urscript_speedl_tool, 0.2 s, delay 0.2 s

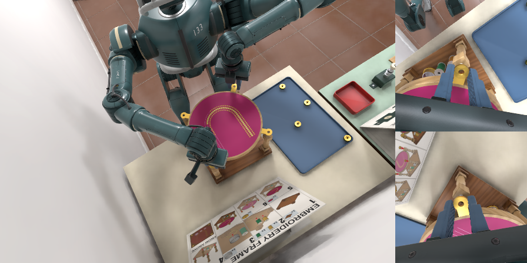R -96 762 205, 0 100 1, -96 0 29, 22. L -7 763 496, 0 100 0, 96 0 -29, 22. Base. Camera 982, -17 91 38, 98 18 0

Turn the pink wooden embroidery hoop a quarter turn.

speedl(in_tool([0.002, 0.000, 0.031, 0.00, 0.00, 0.00]), a=5) # right
rq_move(255) # right
speedl(in_tool([-0.002, -0.001, 0.030, 0.00, 0.00, 0.00]), a=5) # left
rq_move(255) # left
set_base([0.000, 0.000, 0.00])
